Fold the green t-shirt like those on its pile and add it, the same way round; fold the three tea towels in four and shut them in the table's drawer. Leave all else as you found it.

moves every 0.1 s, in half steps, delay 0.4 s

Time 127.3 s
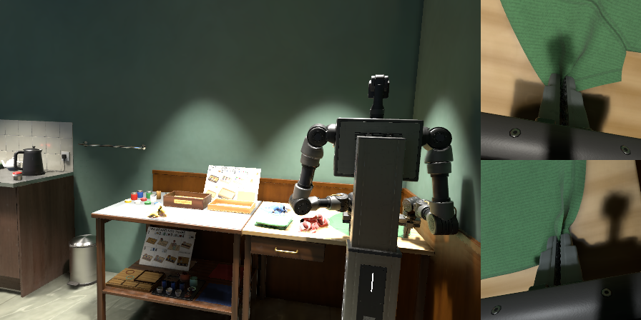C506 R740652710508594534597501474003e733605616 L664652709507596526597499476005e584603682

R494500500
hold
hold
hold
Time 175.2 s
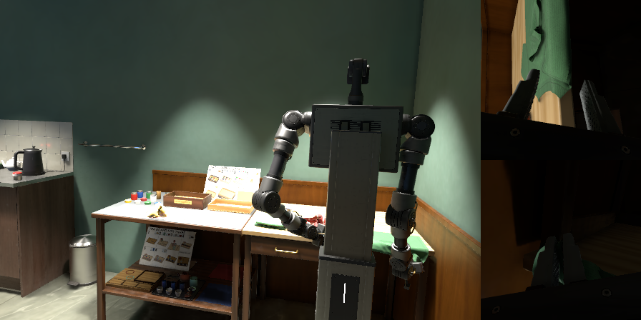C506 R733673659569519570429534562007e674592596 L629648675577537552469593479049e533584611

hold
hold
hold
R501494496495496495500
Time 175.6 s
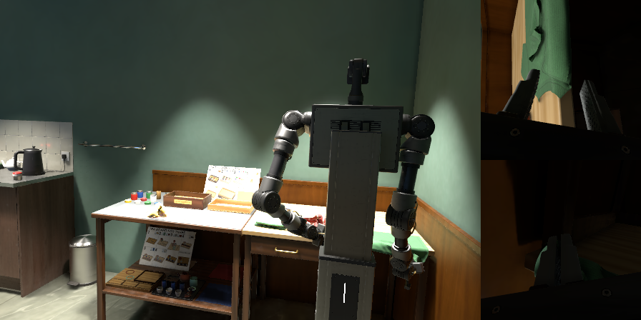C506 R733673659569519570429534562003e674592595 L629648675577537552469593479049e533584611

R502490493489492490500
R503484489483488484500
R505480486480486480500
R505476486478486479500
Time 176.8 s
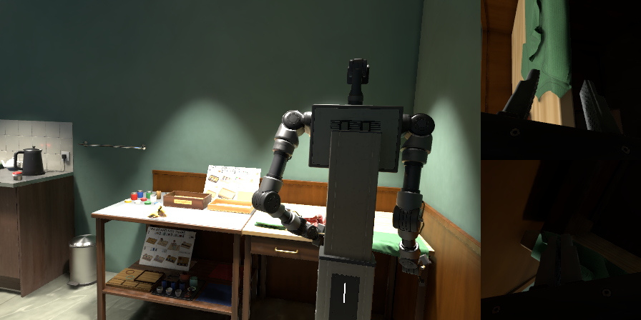C506 R734666654561522576431563537003e673589578 L629649675577537552469593479049e533584611

R504476499475486482500
R504476501475486482500
R504476501475486482500
R504476499477484481500
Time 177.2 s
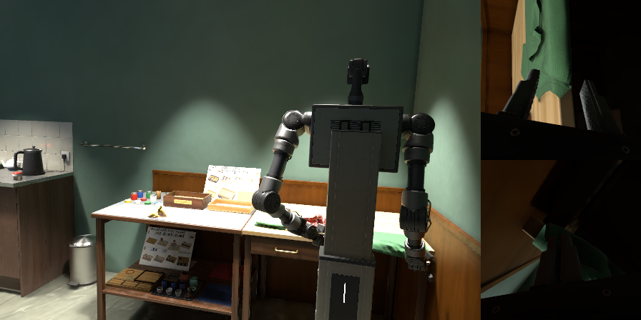C506 R735661652556527578440579516003e675586570 L629648675577537552469593479049e533584611

R504478499477484481500
R504478499475486482500
R504476501475486482500
R504476499474486480500
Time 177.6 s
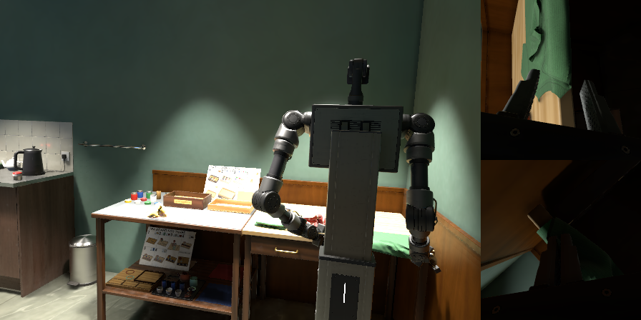C506 R736656652552534578450587495003e677583562 L629648675577537552469593479049e533584611

R504476501475486482500
R507478504472486489500
R509478510472486495500
R508480514469488502500
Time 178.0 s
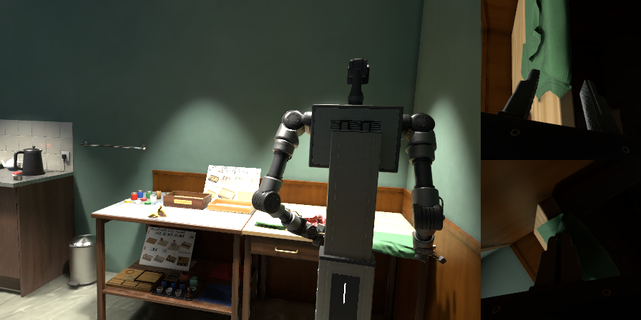C506 R737651652549541577464590475003e680580556 L629648675577537552469593479049e533584611

R508480516468490504500
R509480518468488504500
R507480519469488506500
R508480516467490507500
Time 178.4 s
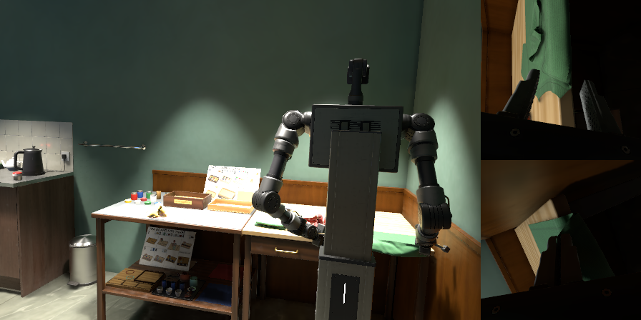C506 R738646653545552573475586454003e685579553 L629648675577537552469593479049e533584611

R508480514469490506500
R507484511474492505500
R504488507482494503500
R503494503490496503500
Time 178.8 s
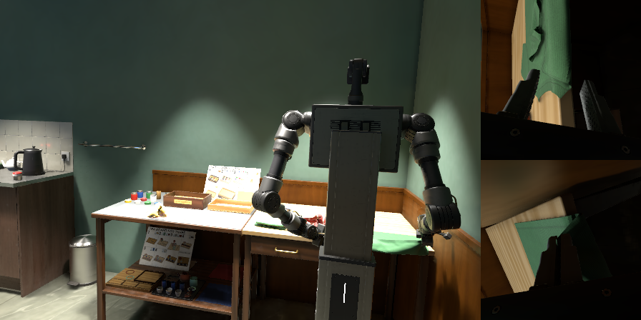C506 R740642657538569562477572434003e693579554 L629648675577537552469593479049e533584611

R501496502496498501500
hold
R500500500
hold
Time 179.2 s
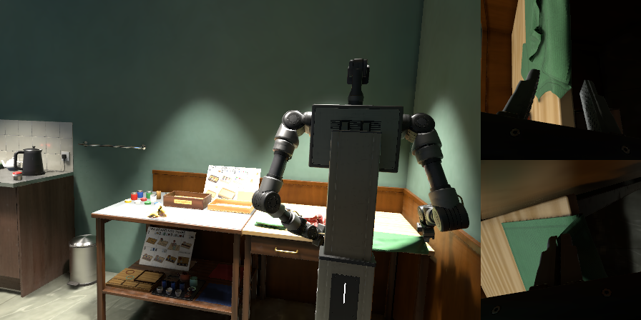C506 R741639659532580550479558421003e702580558 L629649675577537552469593479049e533584611

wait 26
R500500500498500501500
R502500506492500502500
R503500512487500505500
R505500517479500508500
R510500522471500510500
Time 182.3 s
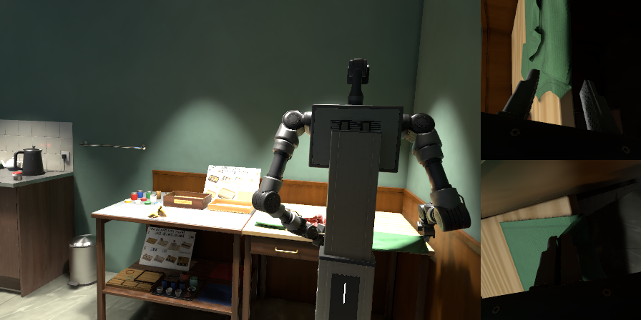C506 R741639659531581549480557420003e704580558 L629648675577537552469593479049e533584611

R513500526467500509500e491544608
R512502524467500509500e449554637
R509504525469500508500e429548657
R507508525467500509500
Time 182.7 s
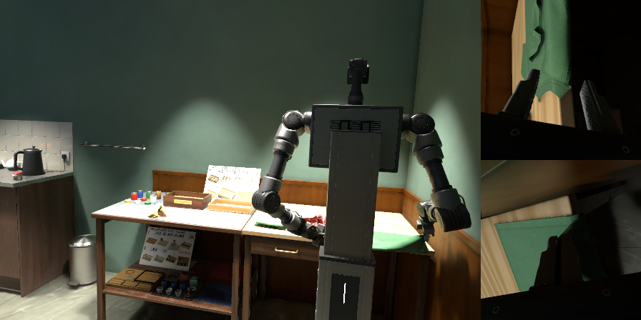C506 R742639661529586542478549416003e708582563 L629648675577537552469593479049e533584611

R505512528467500509500
R505514528467500509500
R507516525467500509500
R507518525469500508500
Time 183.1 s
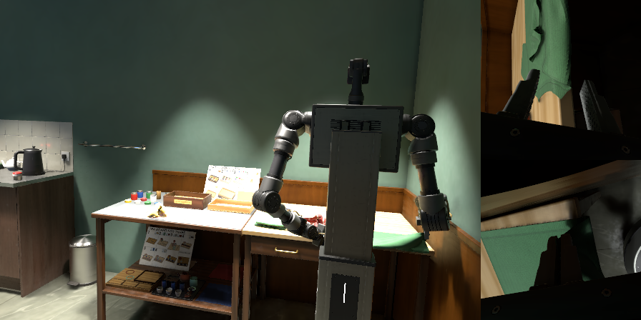C506 R745639665524594525476531408003e702591588 L629648675577537552469593479049e533584611

R507520525469500506500
R506520523470500506500
R505514519477500506500
R504510514483500505500
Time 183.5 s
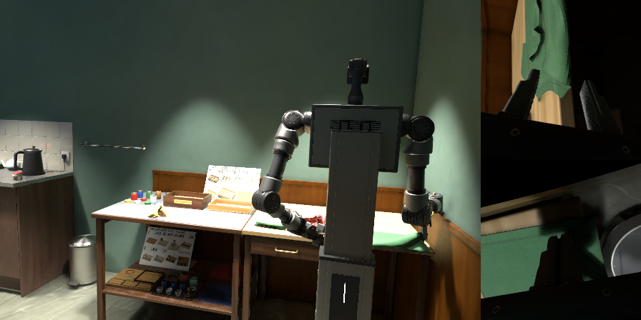C506 R746642672518598501475505403003e699592612 L629648675577537552469593479049e533584611

hold
hold
hold
R500500500
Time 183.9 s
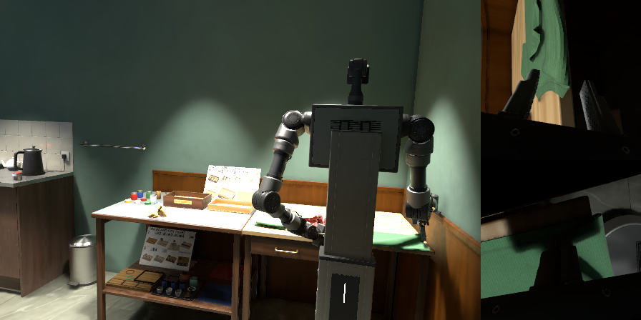C506 R747646676513597480475484404003e708589624 L629649675577537552469593479049e533584611

hold
hold
hold
hold
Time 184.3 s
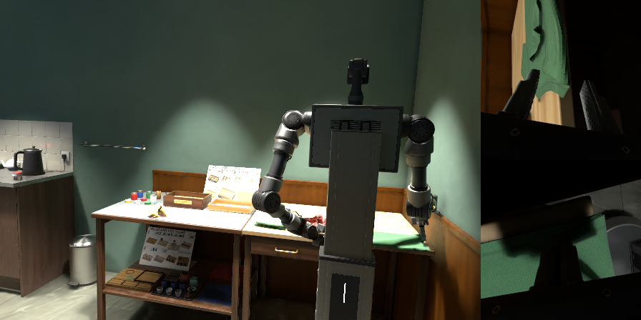C506 R748646677513596477475480405003e709588626 L629648675577537552469593479049e533584611

hold
R499504496
R498508494
R498510492
R498508492
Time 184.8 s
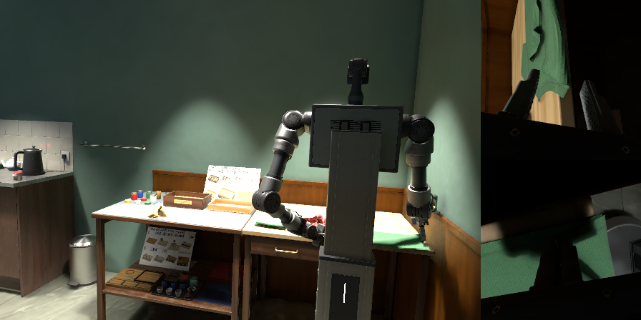C506 R748646677513597477475481405003e710588626 L629648675577537552469593479049e533584611

R498508492
R498508492500500500510
R499508498504500499507
R502504506510500497517
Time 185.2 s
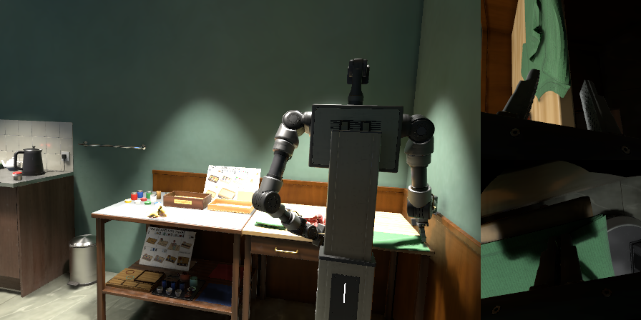C506 R747648676513597477475481405003e710589625 L629648675577537552469593479049e533584611

R505502511513500495500
R503500512513500495520
R503502510514500496500
R503502510514500496510
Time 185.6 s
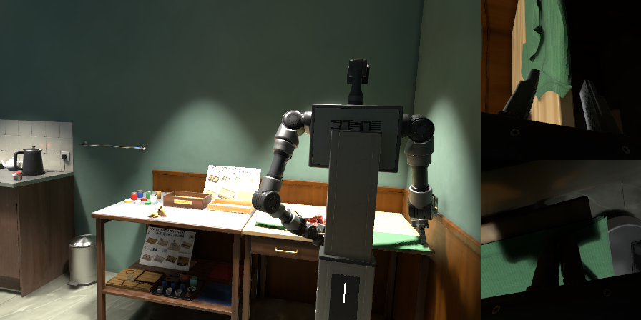C506 R747649675513597479475482405010e710589623 L629649675577537552469593479049e533584611

R503502512513500495500
R503502510511500495500
R504500514508500498500
R505500517
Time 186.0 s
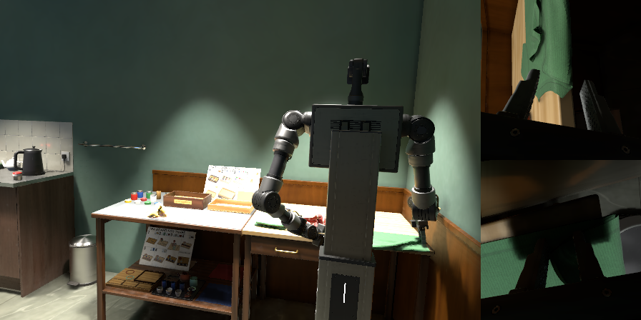C506 R748650677516598488475492404036e712589618 L629648675577537552469593479049e533584611

R504500522
R506500521
R505502519
R505500519
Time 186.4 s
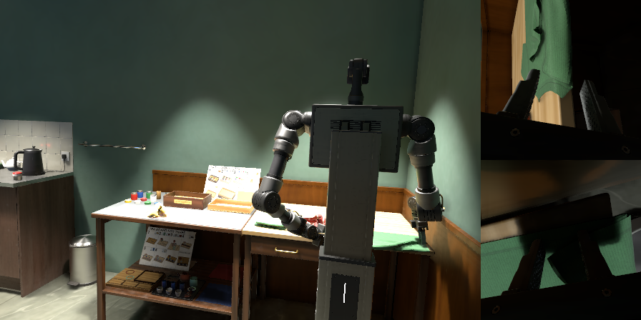C506 R749650680519598494475499403040e715589615 L629648675577537552469593479049e533584611

R505500519
R505500519
R505500519e519490518
R503498520502500499503
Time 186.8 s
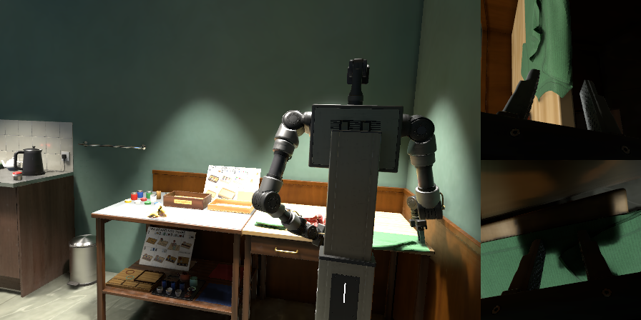C506 R750650684519598494475499403040e717588618 L629649675577537552469593479049e533584611

R502486516504500499500
R499472513507500496507
R496462509509500496500
R494462510509500496503
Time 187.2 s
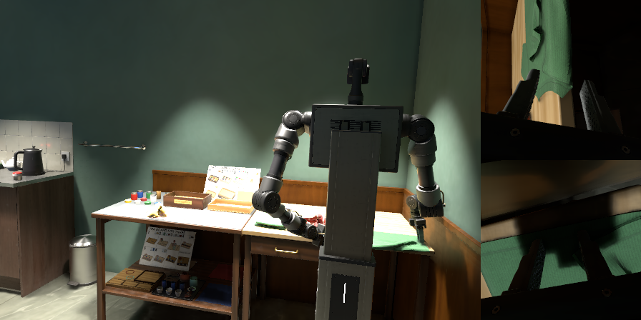C506 R751650688519598495475500403040e720586622 L629648675577537552469593479049e533584611

R497462511509500496500
R498466509507500496500
R499478504
R499492502
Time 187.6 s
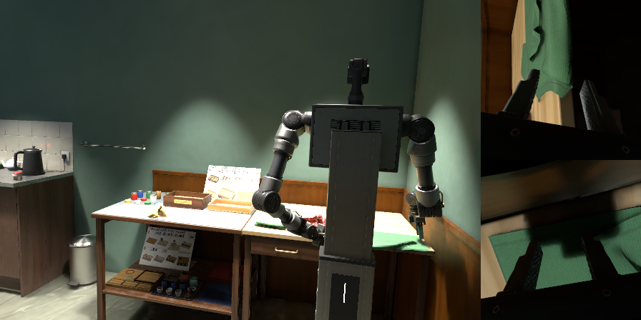C506 R750644691521598500475505403050e719586622 L629648675577537552469593479049e533584611

hold
hold
hold
R499502498
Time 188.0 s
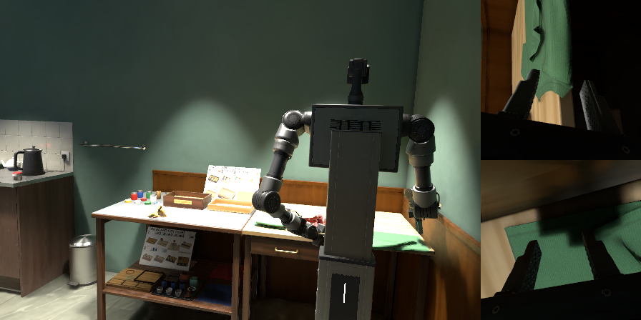C506 R750639692523597504475510404050e715588622 L629648675577537552469593479049e533584611

R495504495502500499500
R484510488504500501500
R474516480509498504500
R463520470512498505500e471518437
R457520462516498506500e462518419
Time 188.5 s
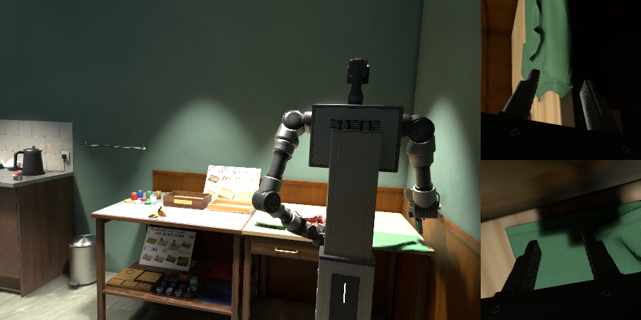C506 R750639692523597504475510404050e715588622 L629648675577537552469593479049e533584611

R450518451520496505500e456516402
R449508447523496502500e455508392
R447500441525498502500e450500381
R448486437527498499500e449490375
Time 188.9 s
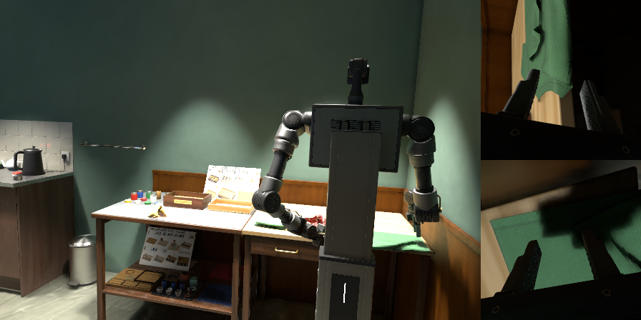C506 R744642688521597510475516404050e712590614 L629649675577537552469593479049e533584611

R456472433528498497500e450480372
R464460435527500493500e451470376
R473450435527502491500e453462384
R479442437525504491500e455456392
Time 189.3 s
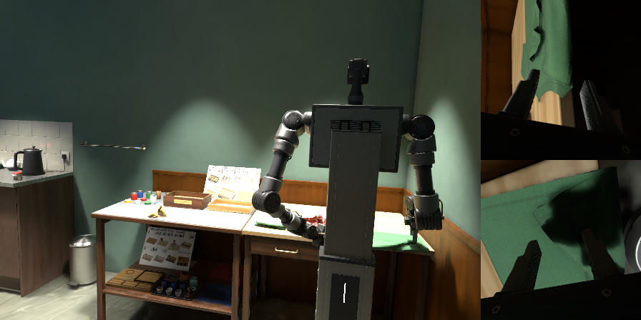C506 R733643676518595527477531408050e702592593 L629648675577537552469593479049e533584611

R489440441520504491500e462454409
R495444450518504489500e466456424
R499450457514504490500e470462440
R500462469510504491500e477472459
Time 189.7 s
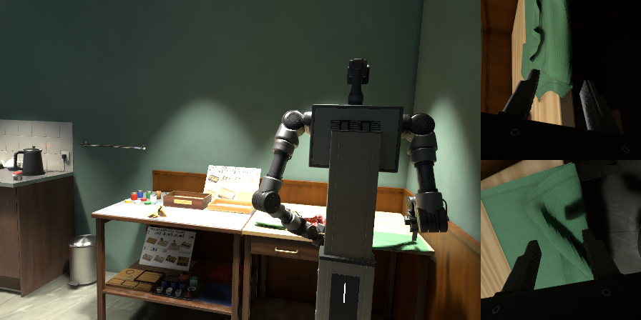C506 R726634663523587544479549415050e691586568 L629649675577537552469593479049e533584611

R501476481e486482477
Re491492490
hold
R501500502
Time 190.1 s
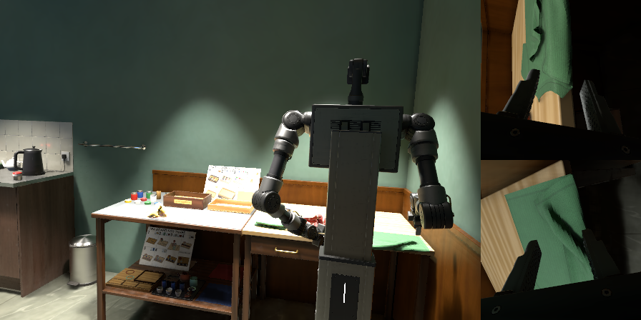C506 R725623653530580553480559422050e684577551 L629648675577537552469593479049e533584611

hold
R500500500502500499500
hold
R501504502502500499500
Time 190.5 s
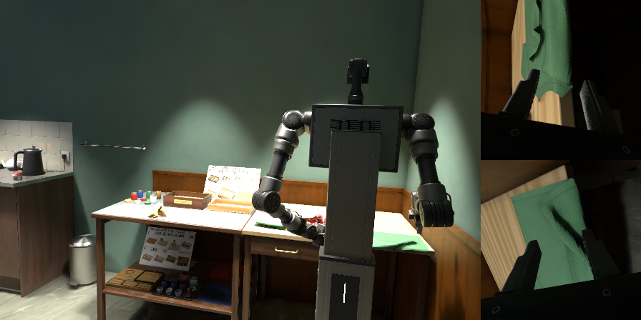C506 R725621651531578554480561423050e682575548 L629649675577537552469593479049e533584611

R504512507504500499500
R505524513510502497500
R506534515514502498500
R506542517518500497500
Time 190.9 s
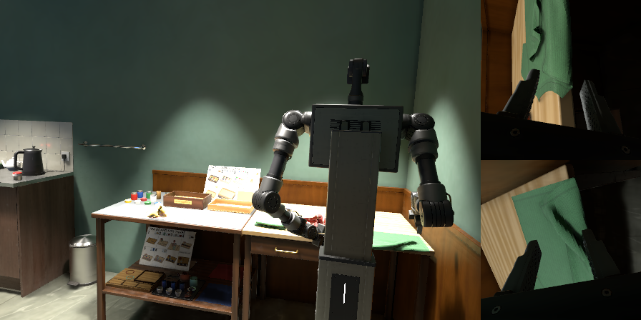C506 R725621651531578554480561424050e682575548 L629648675577537552469593479049e533584611

R508548516522500496500
R505554513526502495500
R502554506528502495500
R498552499528502495500
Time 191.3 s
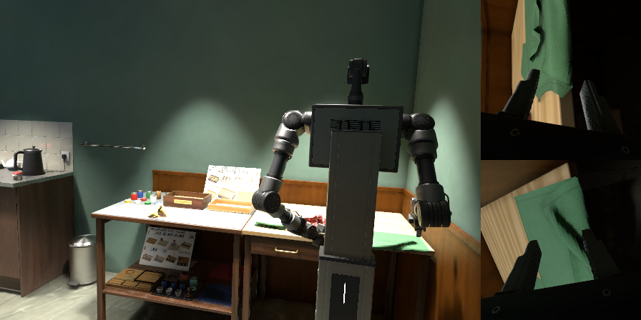C506 R726627654533573560481567428050e681575549 L629648675577537552469593479049e533584611

R494548493528500497500
R491544488528500497500
R487540481528502495500
R486532477526502495500
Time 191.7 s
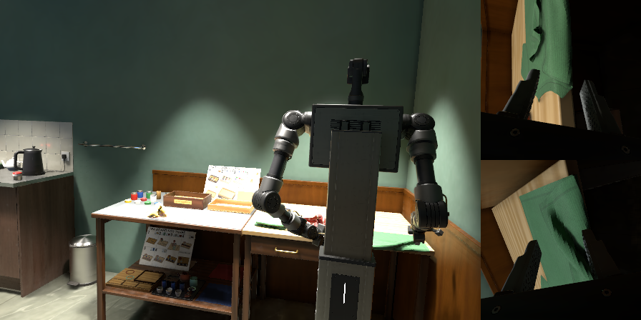C506 R727638656536560572483580442050e679576550 L629648675577537552469593479049e533584611

R484524477522500496500
R484518477518500497500
R487514481514502496500
R492510486510502497500
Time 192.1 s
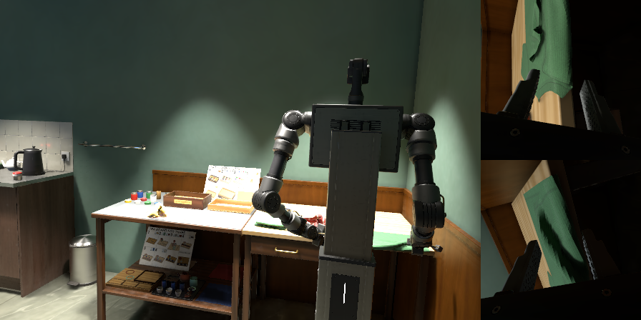C506 R725647653538543582485590459050e677577551 L629648675577537552469593479049e533584611

R496504493
hold
hold
L500500500500500500505
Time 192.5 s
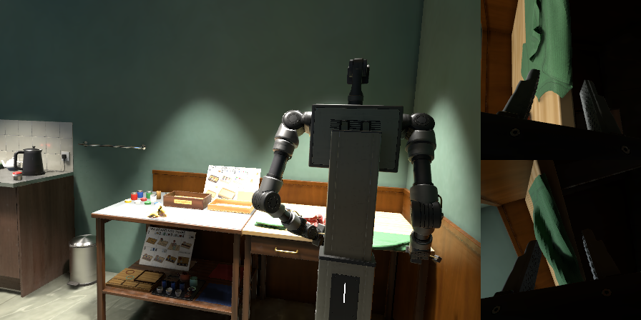C506 R722650649540532586487595470050e675577552 L629648675577537552469593479049e533584611

R501502504 L502502501
R504502507 L507504502
R506502509 L509504504500498500500
R508502508 L510504506
R507502511 L509504504502498499500
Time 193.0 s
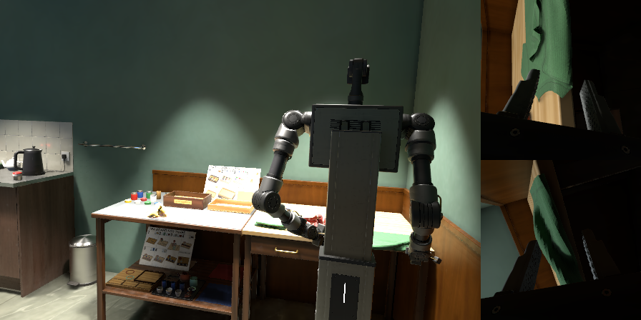C506 R722650648540531586487595472050e675577553 L629649675577537552469593479049e533584611

R507502511 L507504504
R507500511 L507506504499498498504
R506500509 L510506506499498498500
R507502511502498499500 L510504506
